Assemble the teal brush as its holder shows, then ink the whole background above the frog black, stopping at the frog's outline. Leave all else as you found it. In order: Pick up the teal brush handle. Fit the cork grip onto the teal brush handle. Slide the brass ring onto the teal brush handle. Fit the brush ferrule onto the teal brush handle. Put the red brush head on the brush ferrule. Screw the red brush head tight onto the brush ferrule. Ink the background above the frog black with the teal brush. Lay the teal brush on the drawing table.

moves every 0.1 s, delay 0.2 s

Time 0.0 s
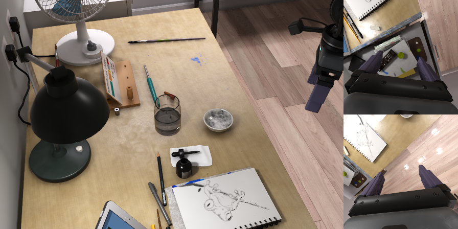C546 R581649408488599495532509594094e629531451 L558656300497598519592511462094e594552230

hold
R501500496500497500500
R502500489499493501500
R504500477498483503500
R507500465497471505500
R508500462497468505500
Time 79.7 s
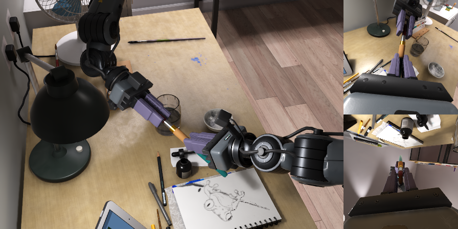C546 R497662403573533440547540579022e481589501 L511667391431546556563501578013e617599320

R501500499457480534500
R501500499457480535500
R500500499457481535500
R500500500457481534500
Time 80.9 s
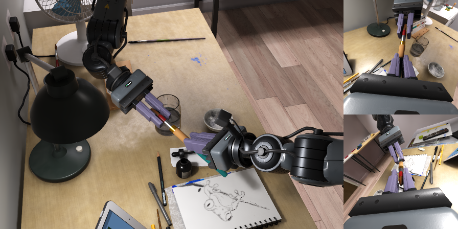C546 R497662402573533440432525431012e478580495 L511667391431546556563501578013e617599320

hold
R500500500503501497496
R500500500518508485500
R500500500535516472500
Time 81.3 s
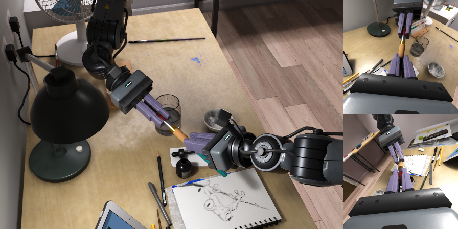C546 R497662402573533440432527432012e479581495 L511667391431547556563501578013e617599320

R500500501542519466500
R500500501543519465500
R500500500543519465500
R500500500543520466500
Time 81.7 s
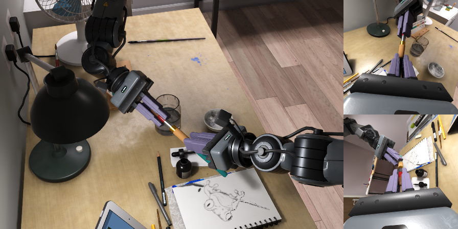C546 R497662402573533440448584483012e479584499 L511667391431546556563500577013e617599320

R500500500543520466500
R500500500543519465500
R500500500543519465500
R500500500543519465500
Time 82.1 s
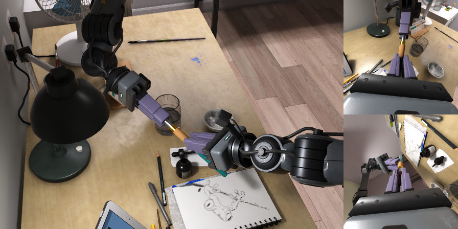C546 R497663402573533440502586550012e481588501 L511667391431546556563501577013e617599320

R500500500543520465500
R500500500543520465500
R500500500543519465500
R500500500543519465500
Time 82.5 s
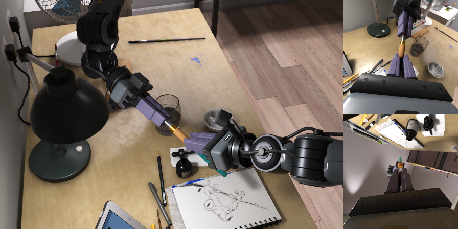C546 R497663402573533440555524580012e483593501 L511667391431546556563501577013e618599320

R500500500543519465500
R500500500543519465500
R500500499543519465500
R500500500543520465500e505509495
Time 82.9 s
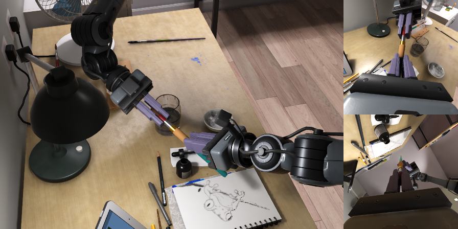C546 R497663402573533440568452556012e485597500 L511667391431546556563501578013e617599320

R500500500543520465500
R500500500543519466500
R500500499543519465500
R500500499543520465500e503505497
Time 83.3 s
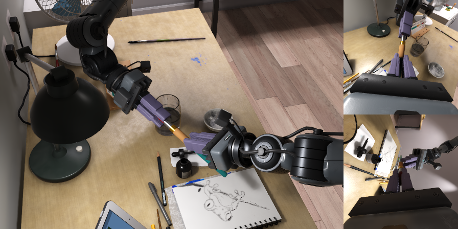C546 R497663402573533440528406482012e488603496 L511667391431546556563501578013e617599320

R500500500543520465500e501501501
R499500500543520465500
R500500500543519465500
R501500500540518468500
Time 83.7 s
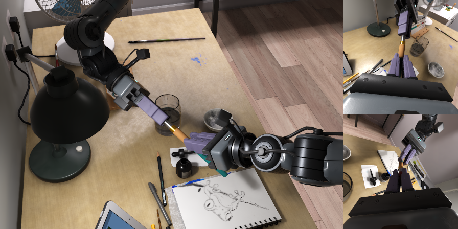C546 R497663402573533440468439428012e490604495 L511667391431546556563501578013e617599320

R500500500525511480500
R500500500509504493500
hold
hold
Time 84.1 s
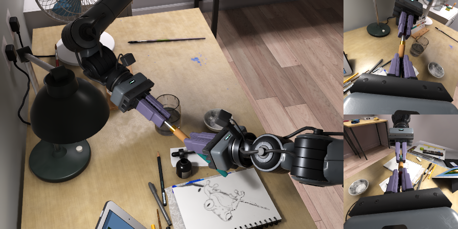C546 R497662402573533440442483420012e492607493 L511667391431546556563501578013e617599320

hold
hold
R500500500500500500511
hold
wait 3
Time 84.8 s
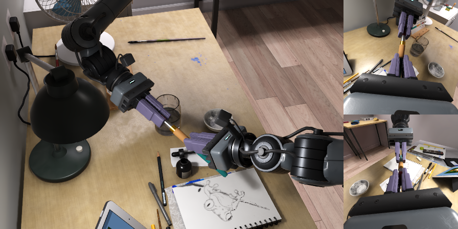C546 R497662402573533440442483420017e492607493 L511667391431546556563501578013e617599320

hold
R499500500490496508500e494494506
R500500500473488522500
R500500500461482532500
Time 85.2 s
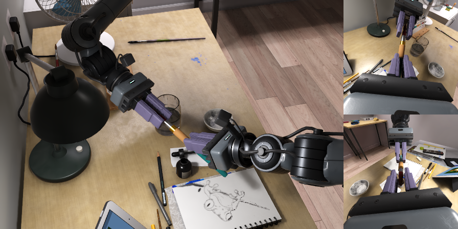C546 R497662402573533440443481420023e492607493 L511667391431546556563501578013e617599320

R500500500457480535500e491489508
R500500500456480535500
R499500501457481535500
R500500500457481535500
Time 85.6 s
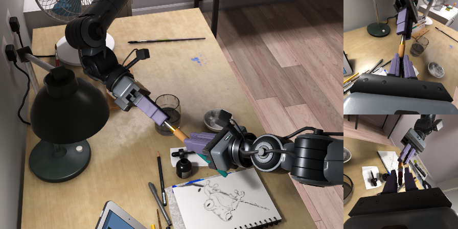C546 R497663402573533441488421440023e488602496 L511667391431546556563501578013e617599320

R500500500457480535500
R500500499457480535500
R499500499457481535500
R500500501457481535500
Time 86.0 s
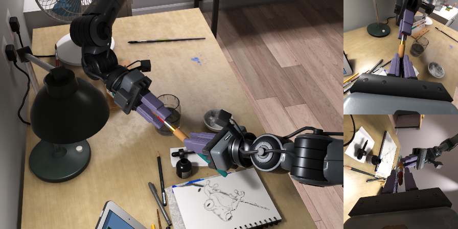C546 R497663402573533441550415514023e485597499 L511667391431546556563501578013e617599320

R500500501457481535500
R500500500457481535500
R500500500457480535500
R499500500457480535500
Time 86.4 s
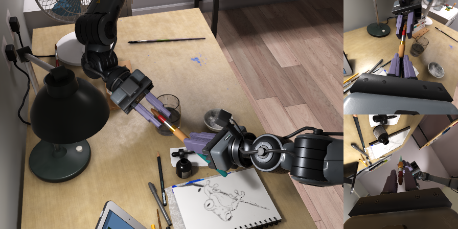C546 R498663402573533440568478570023e482592501 L511667391431546556563501578013e617599320

R500500499457481535500
R501500500457481534500
R500500500457481534500
R499500500457481535500
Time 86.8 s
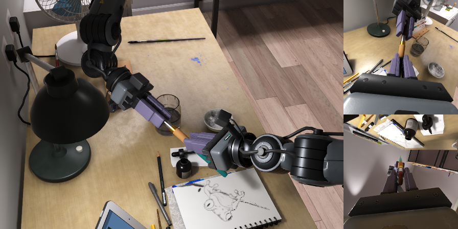C546 R498663402573533440534558574023e480588501 L511667391431546556563501578013e617599320

R500500500457481535500
R500500500457481535500
R500500500457481535500
R500499500457480535500e498490489
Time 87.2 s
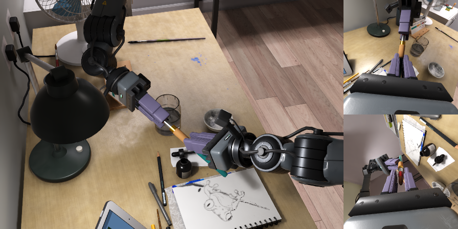C546 R497663402573533440475594522023e479584499 L511667391431546556563501578013e617599320

R500500500457480535500
R500500499457481534500e500496493
R500500500457481534500e500500499
R500500500467485527485
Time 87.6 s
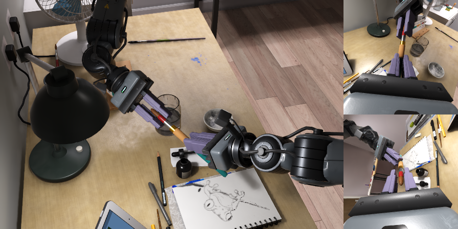C546 R497663402573533440435560453023e479581495 L511667391431546556563501578013e617599320

R500500500484493513500
hold
hold
R500500500
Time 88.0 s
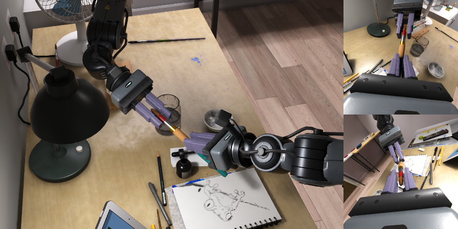C546 R497663402573533440432525431012e479580494 L511667391431546556563501577013e617599320

hold
R500500500510504492496e500503507
R500500500527512478500
R500500500539518468500
R500500500543519465500
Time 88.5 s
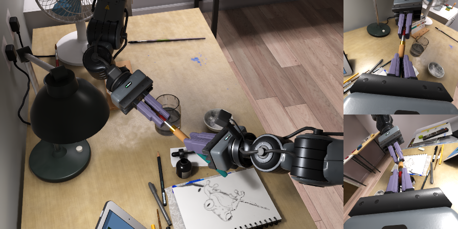C546 R497663402573533440432532435011e479581495 L511667391431546556563501578013e617599320

R500500500543519465500
R500500500543520466500
R500500500543520466500
R500500500543519465500
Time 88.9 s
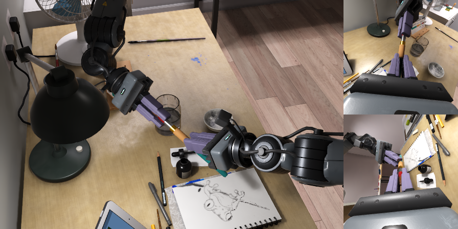C546 R497663402573533440454588492011e479585499 L511667391431546556563501578013e618599320

R500500500543519465500
R500500500543520465500
R500500500543520465500
R500500500543519465500
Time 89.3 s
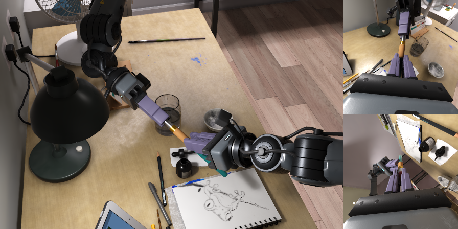C546 R497663402573533440517576563011e482590501 L511667391431546556563500578013e618599320

R500500499543519465500
R500500500543519465500
R500500500543519465500
R500500500544520465500
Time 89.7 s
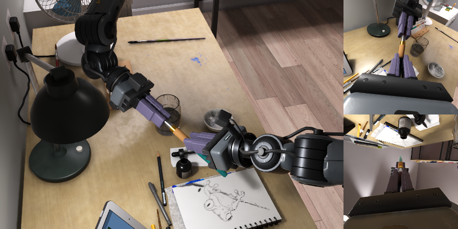C546 R497663402573533440562503578011e484596500 L511667391431546556563500578013e617599320

R500500499543520465500
R500500500543520465500
R500500500543520465500e504508494
R500500500543520465500
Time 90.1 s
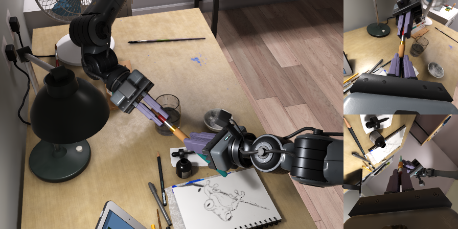C546 R497663402573533440564436542011e486600499 L511667391431546556563500578013e617599320

R500500500544520464500
R500500500544520464500e505507493
R500500499543520465500e501502498
R500500500543519465500e500500500
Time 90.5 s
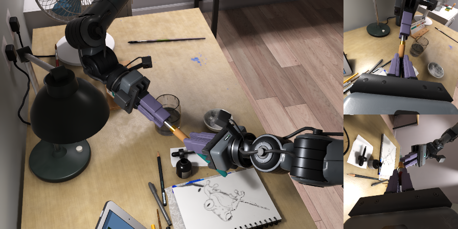C546 R497663402573533440513407465012e490604495 L511667391431546556563500577013e617599320

R500500500543519465500
R500500500544519465500
R501501500534515473500
R501501500517507487500
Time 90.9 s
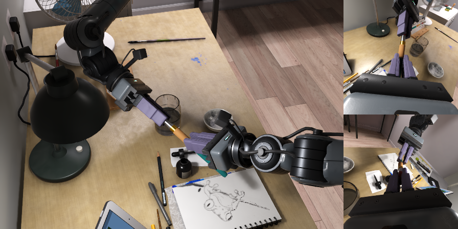C546 R497662402573533440462446425012e490605495 L511667391431546556563500577013e617599320

hold
R500499500
hold
L500500500500500500511
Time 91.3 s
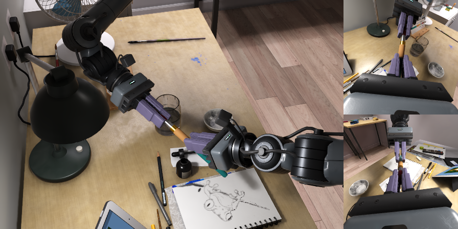C546 R497663402573534440442483420012e492607493 L511667391431546556563501578013e618599320

hold
hold
hold
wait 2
L501501500
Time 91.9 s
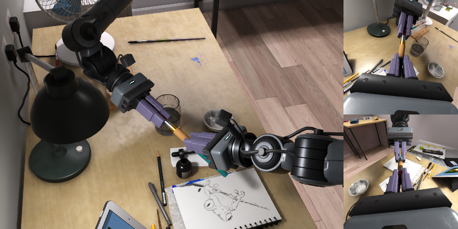C546 R497663402573534440442483420012e492607493 L511667391431546556563501578021e618599320

L502504499
L502505499
L501504499
hold
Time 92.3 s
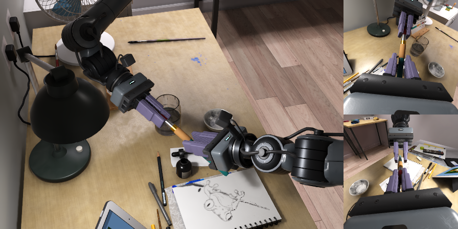C546 R498663402573534441443483420012e491607493 L511668391431546556563501578024e618599320

hold
L500500500500500500477
hold
hold
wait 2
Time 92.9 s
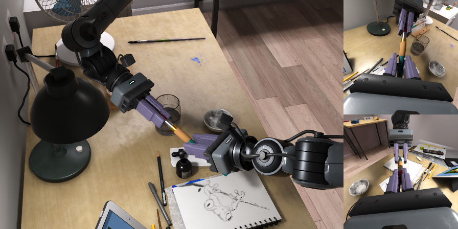C546 R497663402573534441443483420012e491607493 L512669390431546556563501578024e618599320

R501500501500500499500
hold
hold
R501500501500499500529
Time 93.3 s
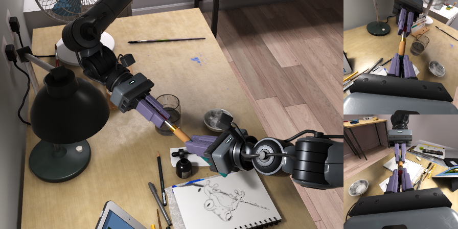C546 R497663402573533440442483420011e492607494 L512669391431546556563501577013e618599320

hold
hold
hold
hold
hold
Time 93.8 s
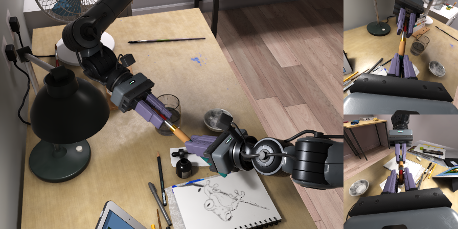C546 R498663402573533440442483420029e492607494 L512669390431546556563501578013e618599320

L501500500
L505502496
L511505492
R500500499 L520509484501499499500
